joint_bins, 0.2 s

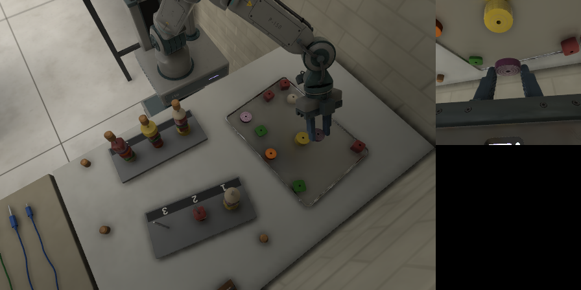R joints -5 28 25 86 -47 45 61, 692 185 102, 60 -10 -80, 16 99 0, 37. Torso joints 351. Base. Camera 804 -213 712, -35 20 -92, 51 86 -1

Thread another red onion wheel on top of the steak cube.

147 118 131 131 142 125 105 83 128 128 128 128
